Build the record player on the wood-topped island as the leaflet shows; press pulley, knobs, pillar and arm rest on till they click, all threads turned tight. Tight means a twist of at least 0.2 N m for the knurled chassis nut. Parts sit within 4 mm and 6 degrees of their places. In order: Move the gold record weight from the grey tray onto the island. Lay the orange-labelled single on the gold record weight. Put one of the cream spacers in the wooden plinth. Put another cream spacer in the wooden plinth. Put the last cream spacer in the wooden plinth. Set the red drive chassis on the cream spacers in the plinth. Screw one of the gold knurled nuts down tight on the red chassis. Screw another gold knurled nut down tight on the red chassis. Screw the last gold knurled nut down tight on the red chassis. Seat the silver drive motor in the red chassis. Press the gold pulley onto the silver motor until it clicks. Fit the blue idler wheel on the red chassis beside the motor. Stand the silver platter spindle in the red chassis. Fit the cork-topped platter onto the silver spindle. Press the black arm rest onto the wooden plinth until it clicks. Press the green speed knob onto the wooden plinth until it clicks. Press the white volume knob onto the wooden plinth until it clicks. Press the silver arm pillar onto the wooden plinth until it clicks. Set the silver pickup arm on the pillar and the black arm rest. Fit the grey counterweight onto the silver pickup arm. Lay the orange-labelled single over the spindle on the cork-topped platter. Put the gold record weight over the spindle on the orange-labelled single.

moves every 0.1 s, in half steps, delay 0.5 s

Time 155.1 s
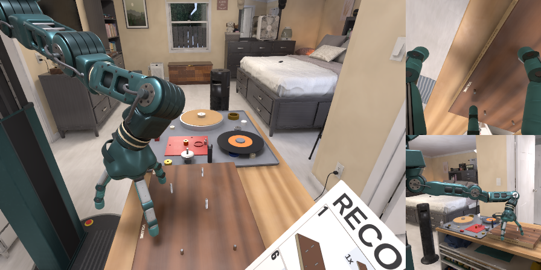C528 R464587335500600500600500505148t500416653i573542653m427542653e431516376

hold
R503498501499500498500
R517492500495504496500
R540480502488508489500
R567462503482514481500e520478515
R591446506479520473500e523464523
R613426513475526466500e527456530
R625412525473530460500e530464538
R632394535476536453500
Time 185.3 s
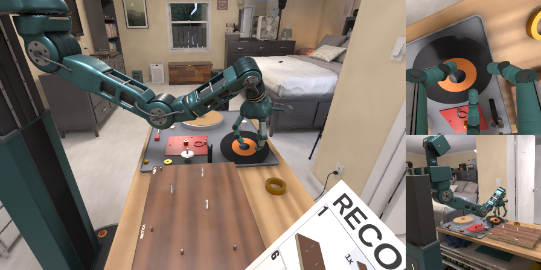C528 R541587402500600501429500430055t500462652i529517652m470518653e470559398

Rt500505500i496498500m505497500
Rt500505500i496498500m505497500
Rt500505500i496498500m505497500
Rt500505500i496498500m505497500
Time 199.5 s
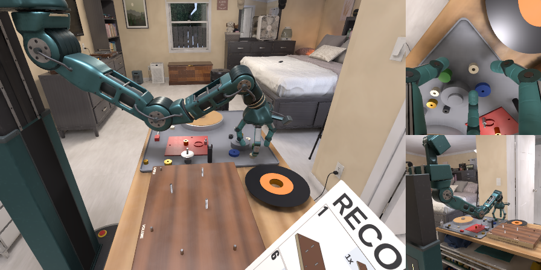C528 R543593403500600500408500462071t500448653i535520653m466520652e466562403

Rt500503498i495497498m505497498e490472499
Rt500501500i499499500m501500500e491472501
Rt500502500i499499500m501499500e491472501
Rt500506499i497498499m503498499e491470501
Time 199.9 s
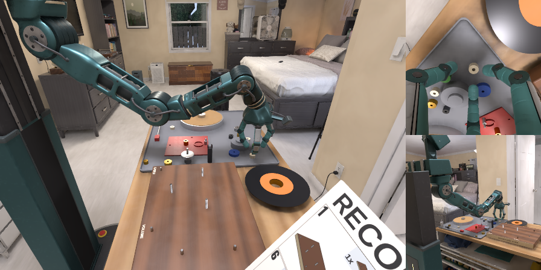C528 R543594403500600500408500462043t500462653i522513653m478513653e465558403

Rt500501500i501500500m499500500e493468500
R500498500t500502500e493466500
Re493472500
Re496480501
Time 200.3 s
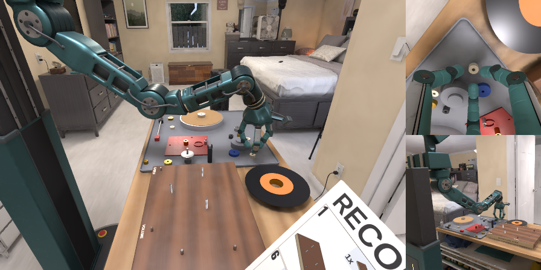C528 R543594403500600500408500462030t500473652i518510652m482511652e463552403

hold
hold
hold
hold
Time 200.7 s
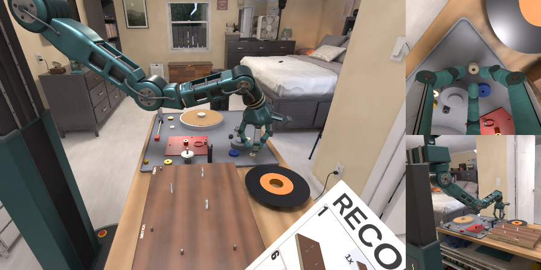C528 R543594404499600500408500462027t500476652i518510652m482511652e462545403

R502512499
R502526499
R502532499
R500528500501500497500
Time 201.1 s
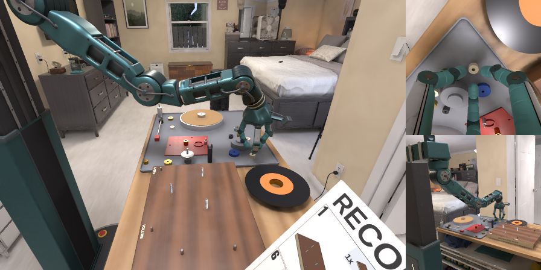C528 R543594404500600500408500462028t500478652i519511652m481511652e461543403

R500518500
R500512500
R500504500500500500500
R500500500
